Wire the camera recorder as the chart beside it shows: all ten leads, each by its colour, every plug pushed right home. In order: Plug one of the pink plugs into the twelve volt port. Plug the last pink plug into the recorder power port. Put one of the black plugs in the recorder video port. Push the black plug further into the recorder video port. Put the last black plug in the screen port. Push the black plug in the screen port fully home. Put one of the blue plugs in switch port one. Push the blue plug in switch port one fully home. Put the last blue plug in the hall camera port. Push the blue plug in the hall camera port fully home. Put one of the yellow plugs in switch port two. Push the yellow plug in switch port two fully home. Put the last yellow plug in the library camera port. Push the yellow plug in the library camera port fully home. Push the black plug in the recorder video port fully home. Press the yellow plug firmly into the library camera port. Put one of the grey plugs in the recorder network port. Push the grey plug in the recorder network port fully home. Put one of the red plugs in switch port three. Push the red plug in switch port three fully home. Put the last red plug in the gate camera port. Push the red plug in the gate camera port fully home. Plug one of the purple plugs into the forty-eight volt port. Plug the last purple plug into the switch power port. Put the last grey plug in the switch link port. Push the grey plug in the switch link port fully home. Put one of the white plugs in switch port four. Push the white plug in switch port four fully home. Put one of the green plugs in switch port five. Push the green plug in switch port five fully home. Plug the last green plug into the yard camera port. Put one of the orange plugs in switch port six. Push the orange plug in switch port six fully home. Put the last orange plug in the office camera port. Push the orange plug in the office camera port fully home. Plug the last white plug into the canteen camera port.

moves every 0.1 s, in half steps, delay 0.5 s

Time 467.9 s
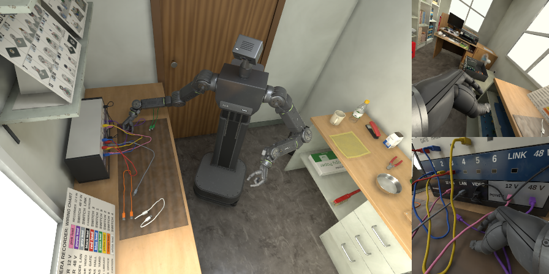C550 R391817520524572435406500466014t513521605i513558606m505537562r492534555l482533550e474769561 L580771406414537466459489591013t513479604i513443605m505464563r492466555l482467550e667763487

Rt500505500i501492500
Rt500505499i501492499
Rt500506500i501491499
Ri501492499
Rt500504500i501493499
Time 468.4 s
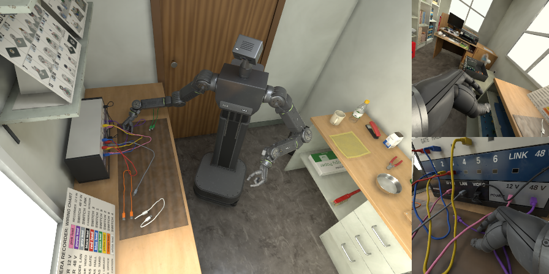C550 R391817519524572435406499466007t513526605i513555606m505537562r492534555l482533550e474769561 L580771406414537466459489591013t513479604i513443605m505464563r492466555l482467550e667763487

Rt500506500i501493498
Rt500507499
Ri500497499
Rt501511497i502491497m500500499r500500499l500500499
Rt501515495i502487495m500500497r500500497l500500498
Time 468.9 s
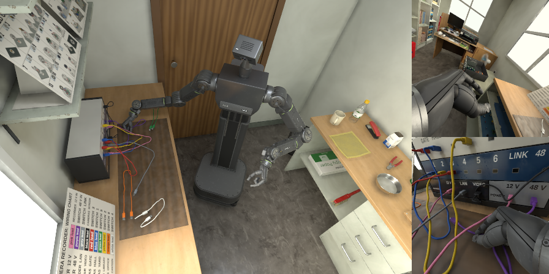C550 R391817519524572435406500466000t513534605i514545606m505537562r492534555l482533550e474769561 L580771406414537466459489591013t513479604i513443605m505464563r492466555l482467550e667763487

Rt502517494i503485493l501500498
Rt502516494m500500497l501500498
Rt502516494i503485494m500500497r500500498l501500498
Rr500500498l500500498
Rm500500497r500500498l500500498
Rr500500498l500500498
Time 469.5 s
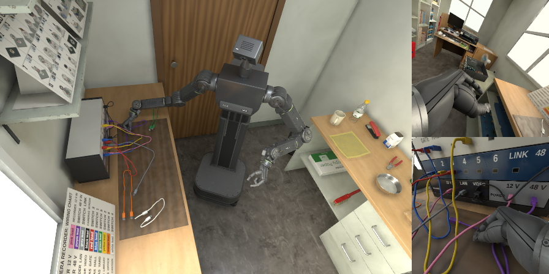C550 R391817519524572435406500465000t512535606i514542605m505537560r492534554l482533549e474769561 L580771406414537466459489591013t513479604i513443605m505464563r492466555l482467550e667763487

Rm500500498r500500498
Rm500500498r500500498l500501498
Rm500500498r500501498
hold
Rm500501499l500501499
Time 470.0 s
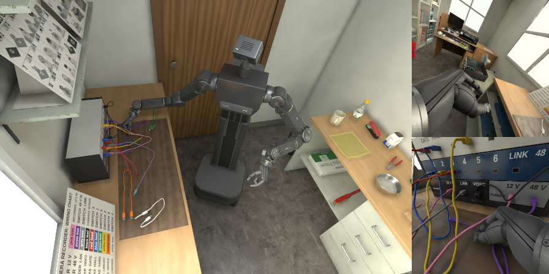C550 R391817519524572435406500465000t511536605i514542605m505537556r492534551l482533546e474769561 L580771406414537466459489591013t513479604i513443605m505464563r492466555l482467550e667763487

Rm500501499r499501499
hold
hold
Rr500501499
hold
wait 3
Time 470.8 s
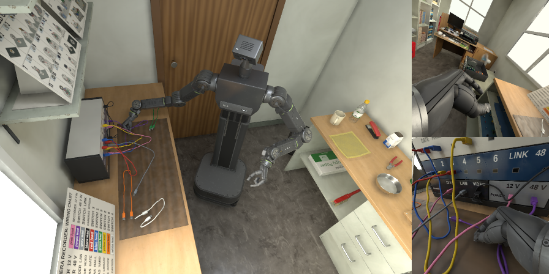C550 R391817519524572435406500465000t511536605i514542605m505538553r491536547l482535543e474769561 L580771406414537466459489591013t513479604i513443605m505464563r492466555l482467550e667763487

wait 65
R500500503504500504500
R500498506510500507500
R499498510522502509500
R498496514530504511500
R497496519539506514500e515490537
R496496523543506515500e511486539
R493496529545504516500e506484538
R490496534543502515500
R487496542540502515500
R486496549536500511500
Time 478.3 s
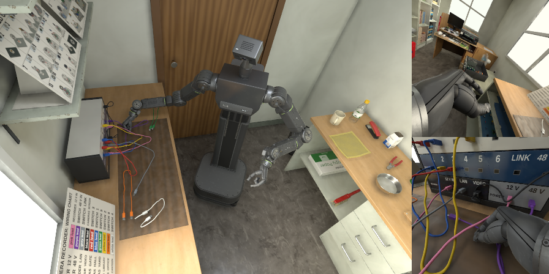C550 R391817521519580444406499467000t512535605i514542605m505538553r491536547l482535543e476769564 L580771406414537466459489591013t513479604i513443605m505464563r492466555l482467550e667763487

R485496556527500508500
R483498563520500505500
R481498569
R481498572
R481498569
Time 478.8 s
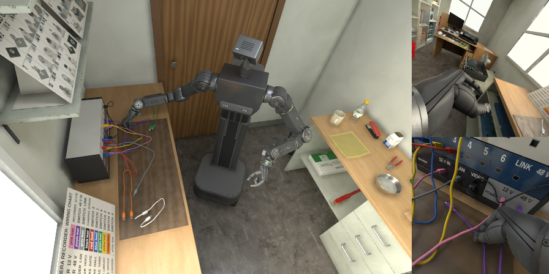C550 R389817527510594467405500469000t511535605i514542605m505538553r491536547l482535543e477767570 L580771406414537466459489591013t513479604i513443605m505464563r492466555l482467550e667763487

R482498565
R487500553
R491500540
hold
R498498511
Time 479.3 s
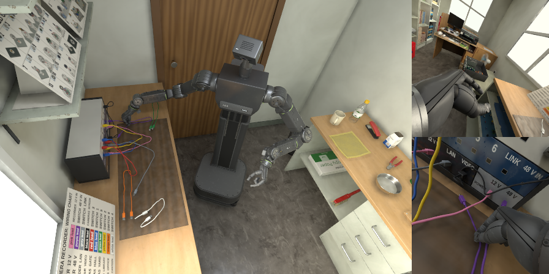C550 R385817540507598480405501469000t510536605i514541605m505538553r491536547l482535543e475763574 L580771406414537466459489591013t513479604i513443605m505464563r492466555l482467550e667763487

hold
hold
hold
hold
hold
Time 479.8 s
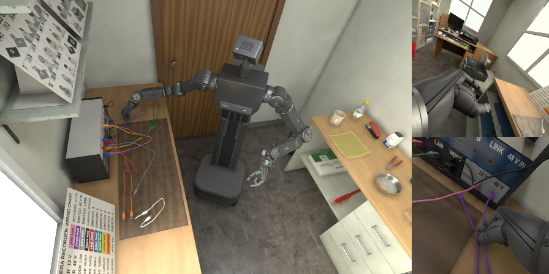C550 R382817550507598480405501469000t510536605i514541605m505538553r491536547l482535543e473760575 L580771406414537466459489591013t513479604i513443605m505464563r492466555l482467550e667763487

R503496500
R501492501500502500500
R501490501497510500500t504510497i502492497m500499502r500500501l500500501
R501488501497518500500t503499499i499503500m500498506r500499503l501499505
R501490501494530500500t503492499i498513501m500500507r500498507l500499504
R501492501494540500500t502491499i498510500m500500507r500499504l500499505
R500496500492546500500
R501496499492550500500r500500502l501499502
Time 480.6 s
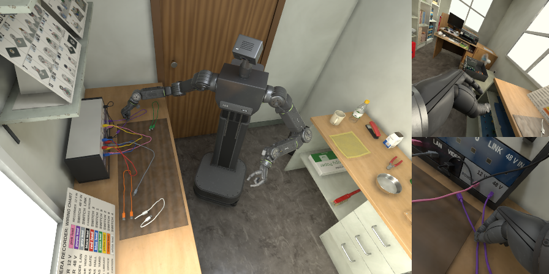C550 R382816550507598480405501469000t510535605i514541605m505538553r491536547l482535543e473760575 L580771406414537466459489591013t513479604i513443605m505464563r492466555l482467550e667763487

R501498499492552500500
R500496500493552502500l500500501
R500498500493550502500r500500501
R500498500493546502500r500500501
R501498501496538502500
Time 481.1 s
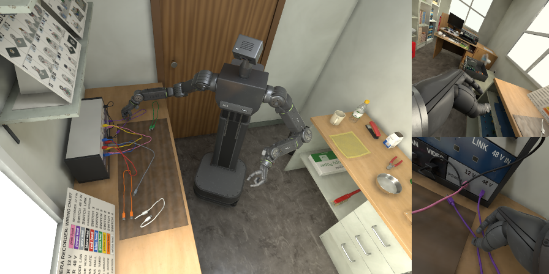C550 R382815550502597475400500492005t513527604i513552605m505537562r492535552l482533549e476763576 L580771406414537466459489591013t513479604i513443605m505464563r492466555l482467550e667763487

R501498501496528502500
hold
hold
hold
hold
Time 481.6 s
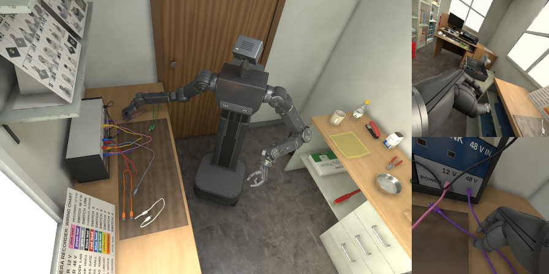C550 R381815550491595471404500529006t513526604i513552605m505537562r492534555l482533550e481770570 L580771406414537466459489591013t513479604i513443605m505464563r492466555l482467550e667763487

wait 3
R501506499
R501512499
R501518499
R500518500
R501514501
hold
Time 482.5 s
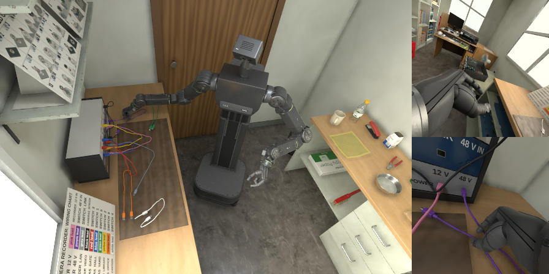C550 R381815550489595471406500535006t513526604i513552605m505537562r492534555l482533550e482771568 L580771406414537466459489591013t513479604i513443605m505464563r492466555l482467550e667763487

hold
Rt499502500i500497500
Rt499504500i500495500
hold
Rt499504500i500495500
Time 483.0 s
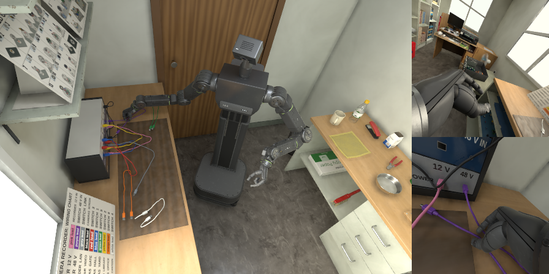C550 R381817550489595471406500535006t513526604i513552605m505537562r492534555l482533550e482771567 L580771406414537466459489591013t513479604i513443605m505464563r492466555l482467550e667763487

Rt500504500i501495500
Rt500504500i501495499
Rt500504500i501494499
Rt500504500
R500500500t500505500
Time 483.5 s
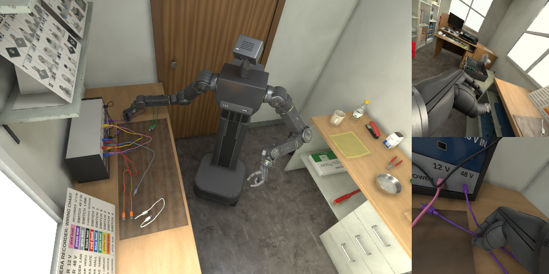C550 R381818550489595471406500535001t513529604i513548605m505537562r492534555l482533550e482771567 L580771406414537466459489591013t513479604i513443605m505464563r492466555l482467550e667763487

Rt500506500i501494499
Rt500507499
hold
Rt501512496i501492497m500500499r500500499l501500499
R500500500t501514495i501490496m500500497r500500498l501500498
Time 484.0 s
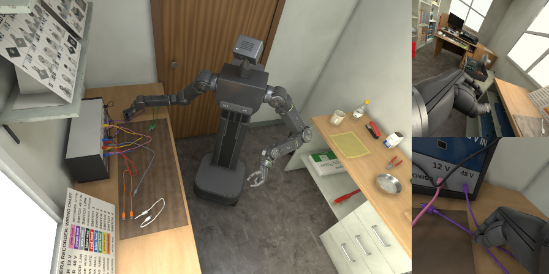C550 R381818550489595471406500535000t513533605i514544606m505537562r492534555l482533550e482771567 L580771406414537466459489591013t513479604i513443605m505464563r492466555l482467550e667763487

R500496500
R503488506m500500497r500500498l501500498
R508476512m500500497r500500498l501500498
R514468523r500500498
R523462537i502490496m500500497r500500498l500500498
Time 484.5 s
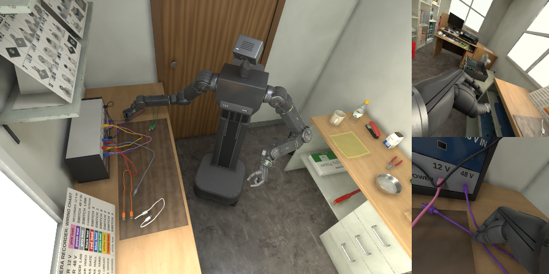C550 R381818550489595471406500535000t512534606i515541605m505537562r492534555l482533550e482771567 L580771406414537466459489591013t513479604i513443605m505464563r492466555l482467550e667763487

R528458547r500500498l500500498
R531458552m500500498r500500498l500500498
R528464550m500500498r500500498l500500498
R523472540r500501498
R517482526m500501498l500501499
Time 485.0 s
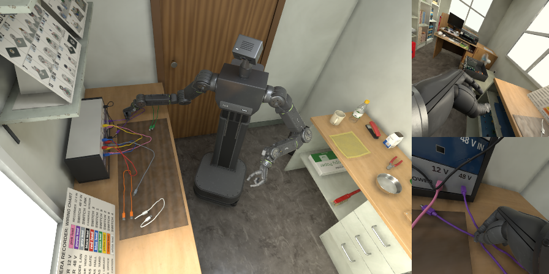C550 R382815551489595471406500535000t510535605i514541605m505537557r492534552l483533547e483771569 L580771406414537466459489591013t513479604i513443605m505464563r492466555l482467550e667763487

Rt503502499i499501500m500500502r500501501l500501501
Rt502501499i499502500m500499505r500500504l500500503
Rt502504498i500499499m500499506r500499505l500499504
Rt502507497i501495498
Rt502507498m500500501r499500500l500500501
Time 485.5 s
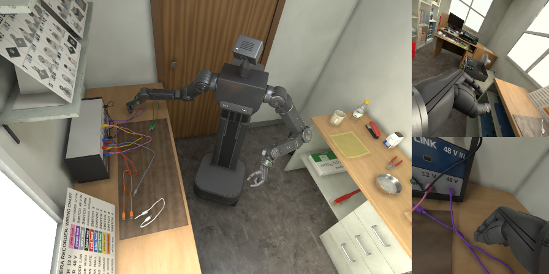C550 R387807561489595471406500535000t510535605i516541605m506537554r492534548l482533544e489769577 L580771406414537466459489591013t513479604i513443605m505464563r492466555l482467550e667763487

Rm500500499l500501499
hold
Rt501505498r500500499
hold
Rm500500499
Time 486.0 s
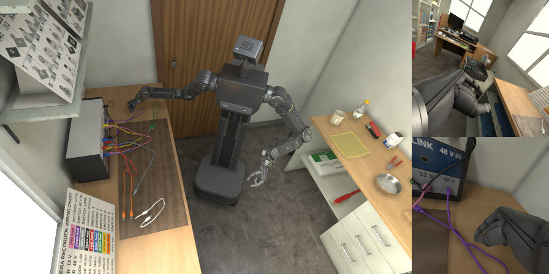C550 R388807562489595471406500535000t511535605i515543605m506536558r491534552l482534547e490769577 L580771406414537466459489591013t513479604i513443605m505464563r492466555l482467550e667763487

hold
Ri500496499
R502498491499504501500t501500499i500501500m500500501r500500501
R504498477496506502500t501491500i499509501m500500504r500500502l501499502
R510498453492510503500t501486500i499515500m500500505r500500504
R515500433488514505500t501487500i498514500r500499503l501499502
R515502417486518506500i498508500r500500502
R511506410486518506500t500497500r500500501l500500501
R501514409489514506500l500500501
R490520416492510503500
R478526423
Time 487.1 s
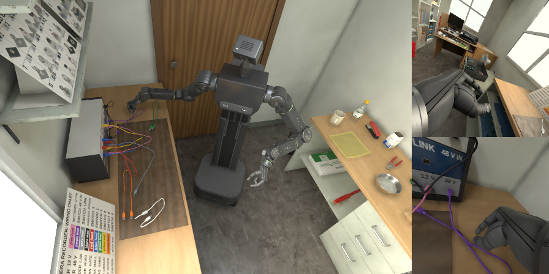C550 R389807559487594470407500538003t512528604i515550606m506536561r491534553l482533548e490771575 L580771406414537466459489591013t513479604i513443605m505464563r492466555l482467550e667763487

R468528434t501501500
R459524447
R451520459
R449512467
R450508474
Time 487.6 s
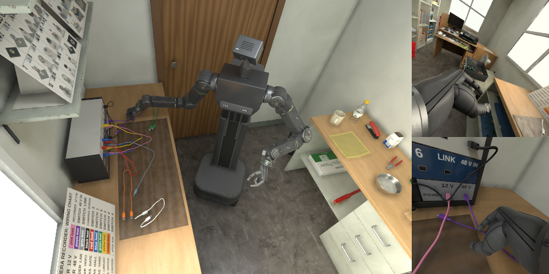C550 R389809540480591464412500548015t512520604i513558606m506536562r491534555l482533550e491778561 L580771406414537466459489591013t513479604i513443605m505464563r492466555l482467550e667763487

R458504478
R464502481
R472498483
R481498488i500499499
hold
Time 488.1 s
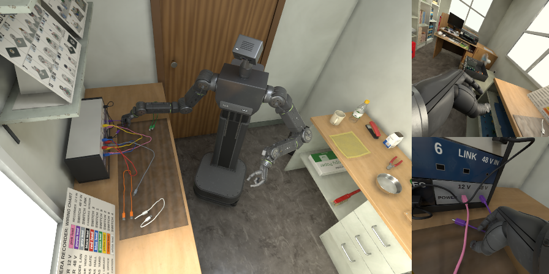C550 R380814530480591463412500548014t513521604i513558606m506536562r491534556l482533550e482777553 L580771406414537466459489591013t513479604i513443605m505464563r492466555l482467550e667763487

hold
hold
Rt500501501
hold
hold
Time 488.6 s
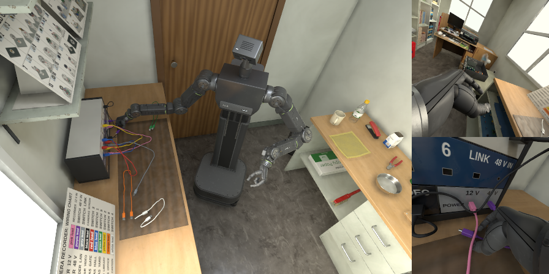C550 R374814526480591463412500548014t513521604i513558606m506536562r491534556l482533550e477775549 L580771406414537466459489591013t513479604i513443605m505464563r492466555l482467550e667763487

Rt500501500
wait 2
R500500500497500503500
R497502497493500505500
R497506494486500509500t500500499e506502505
R497510492479498511500
R497512492474498514500
R498514493471498517500
R500510497474498514500
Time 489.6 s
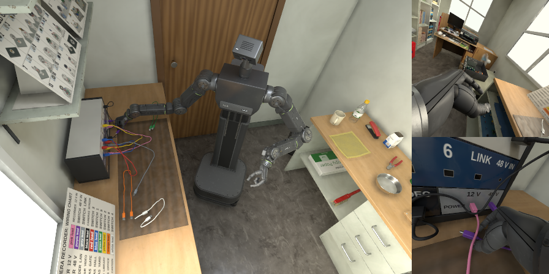C550 R373814526479590463412500548013t513522605i513557605m506536562r491534556l482533550e477775549 L580771406414537466459489591013t513479604i513443605m505464563r492466555l482467550e667763487

R501506501479498511500
R502502504486500506500t500499500
hold
hold
Rt500502500i500499500
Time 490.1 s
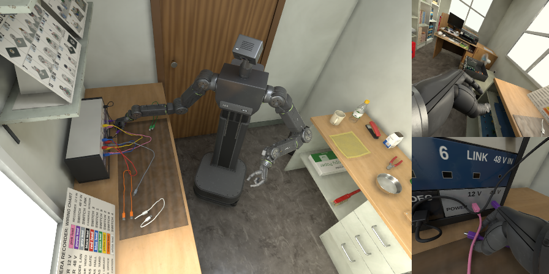C550 R372816524474583451412500547012t512522604i513557605m506536562r491534556l482533550e478775550 L580771406414537466459489591013t513479604i513443605m505464563r492466555l482467550e667763487

Rt500504500i500497500
hold
Rt500503500i500497500
Rt500503500i500497500
Ri500497500
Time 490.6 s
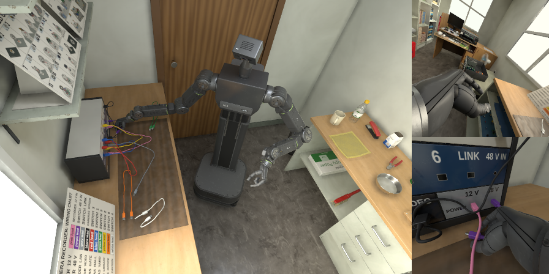C550 R372817524470577443412500547012t512522604i513557605m506536562r491534556l482533550e479776551 L580771406414537466459489591013t513479604i513443605m505464563r492466555l482467550e667763487

Rt500503500i500496500
Rt500503500i500496500
Ri500496500
Rt500500501i500501500
Rt501504499i501495499
Rt501510497i502490497m500500498r500500498l500500498
Rt501513496i502487496m500500497l501500498
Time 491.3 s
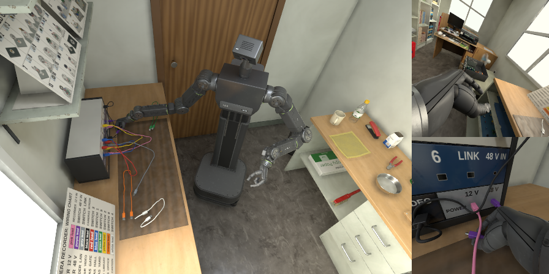C550 R372817524470577443412500547004t512527604i513551605m506536562r491534556l482533550e479776551 L580771406414537466459489591013t513479604i513443605m505464563r492466555l482467550e667763487

Rt501512496r500500497
Rm500500497l501501498
Rr500500498
Rm500500497r500500498l500500498
hold
